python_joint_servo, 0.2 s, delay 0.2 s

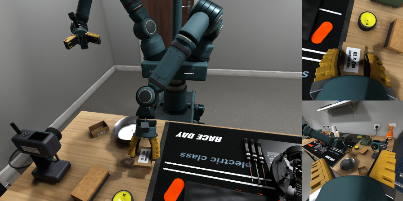R joints 36 5 -11 131 84 69 30, 444 -342 344, 80 58 -15, 59 -81 0, 87. L joints -11 71 7 75 86 -32 93, 733 -19 59, 60 3 -80, 6 -100 1, 52. Torso joints 80. Camera 1074 120 525, -80 -23 -56, -24 97 -6
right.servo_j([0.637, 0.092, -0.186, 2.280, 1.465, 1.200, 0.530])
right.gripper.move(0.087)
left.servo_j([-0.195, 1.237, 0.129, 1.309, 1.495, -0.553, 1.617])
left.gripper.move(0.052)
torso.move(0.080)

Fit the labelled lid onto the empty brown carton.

left.servo_j([-0.272, 1.177, 0.156, 1.456, 1.399, -0.512, 1.636])
left.gripper.move(0.048)
